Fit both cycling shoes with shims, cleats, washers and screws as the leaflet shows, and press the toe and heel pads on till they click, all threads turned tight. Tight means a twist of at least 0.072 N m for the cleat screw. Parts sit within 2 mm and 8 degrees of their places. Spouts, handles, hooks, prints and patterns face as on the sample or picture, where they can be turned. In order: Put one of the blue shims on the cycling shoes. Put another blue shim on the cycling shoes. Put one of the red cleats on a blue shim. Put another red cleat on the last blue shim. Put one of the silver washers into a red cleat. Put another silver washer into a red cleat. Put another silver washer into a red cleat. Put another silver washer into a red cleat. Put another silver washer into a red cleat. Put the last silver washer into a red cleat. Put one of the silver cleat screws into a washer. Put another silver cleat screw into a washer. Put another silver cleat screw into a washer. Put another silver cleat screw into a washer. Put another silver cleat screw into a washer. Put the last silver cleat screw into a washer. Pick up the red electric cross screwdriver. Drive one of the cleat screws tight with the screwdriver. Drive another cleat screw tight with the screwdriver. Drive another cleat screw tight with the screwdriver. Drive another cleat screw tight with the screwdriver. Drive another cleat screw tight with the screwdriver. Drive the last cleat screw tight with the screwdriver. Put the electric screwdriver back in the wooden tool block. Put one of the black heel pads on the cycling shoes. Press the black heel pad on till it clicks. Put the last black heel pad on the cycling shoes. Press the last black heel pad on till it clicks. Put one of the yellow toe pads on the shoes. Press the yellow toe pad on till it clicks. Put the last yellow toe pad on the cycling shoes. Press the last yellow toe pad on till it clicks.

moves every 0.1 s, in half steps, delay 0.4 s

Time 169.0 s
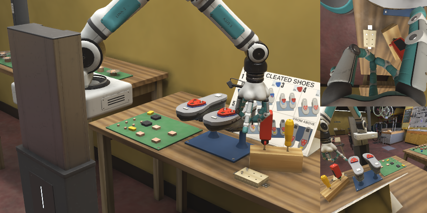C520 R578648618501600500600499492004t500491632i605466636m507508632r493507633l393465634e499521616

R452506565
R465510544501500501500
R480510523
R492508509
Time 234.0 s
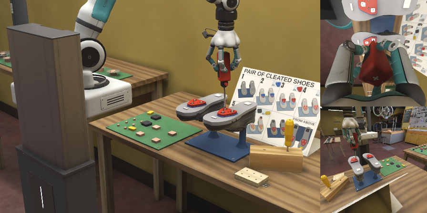C520 R559613658500600500599500483038t500472644i527485645m524517644r505524639l479503641e474505627

hold
hold
R497520497
hold
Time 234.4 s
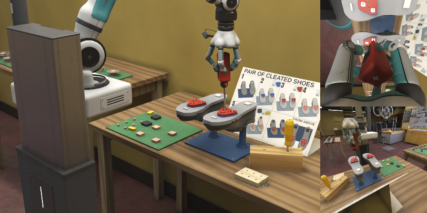C520 R559614658500600500599500483038t500472644i527485645m524517644r505524639l479503641e474506627

hold
hold
hold
hold
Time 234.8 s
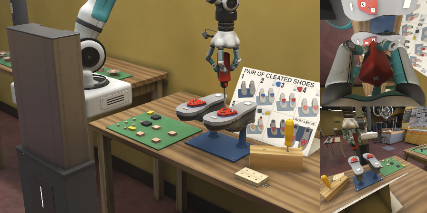C520 R559614658500600500599500483038t500472644i527485645m524517644r505524639l479503641e474506627

hold
R499518496
hold
hold
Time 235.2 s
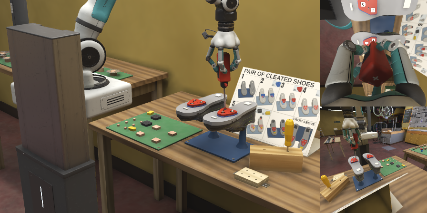C520 R559614658500600500599500483038t500472644i527485645m524517644r505524639l479503641e474506627

hold
R496518496
hold
hold
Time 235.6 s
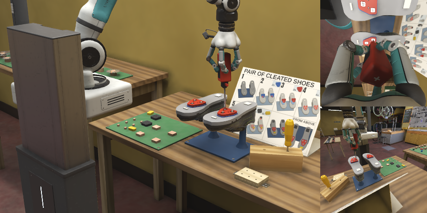C520 R559614658500600500599500484039t500473643i527485645m525517644r507524638l480505640e474506627

R497506497500494500500
R499496499500486500500
R499490499499480499500
R499484499499476499500
